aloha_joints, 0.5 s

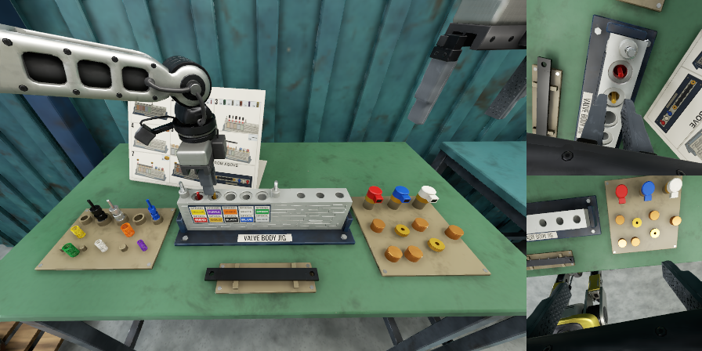R joints -20 122 48 105 -54 103 -142, 350 -307 333, 0 0 -100, 0 -100 0, 110. L joints 115 19 -116 90 -66 74 -34, 460 58 145, 1 -1 -100, 99 -12 1, 19. Torso joints 437. Base. Head -8 40. Camera 124 -12 440, 76 -10 -64, -13 -99 0
[2.005, 0.325, -2.018, 1.577, -1.151, 1.284, -0.595, 0.17, -0.353, 2.130, 0.841, 1.834, -0.939, 1.793, -2.478, 1.00, 0.437, 0.000, 0.000, 0.000, -0.135, 0.696]

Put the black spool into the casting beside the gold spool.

[2.062, 0.495, -2.037, 1.598, -1.137, 1.359, -0.740, 0.27, -0.354, 2.129, 0.840, 1.837, -0.941, 1.792, -2.477, 1.00, 0.438, 0.000, 0.000, 0.000, -0.135, 0.696]
